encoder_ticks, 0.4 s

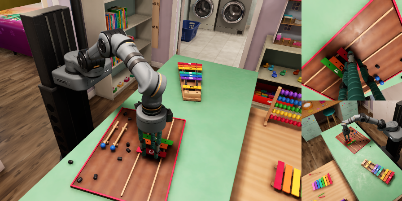R joints 21 6 50 62 -23 80 -62, 632 -265 33, 1 0 -100, 22 -98 0, 38. Torso joints 700. Base. Camera 877 -764 665, -36 73 -58, 89 46 2
2283,2113,2621,2749,1792,2959,1341,38,700,0,0,2048

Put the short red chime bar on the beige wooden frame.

2234,2125,2544,2823,1790,2961,1470,31,700,0,0,2048
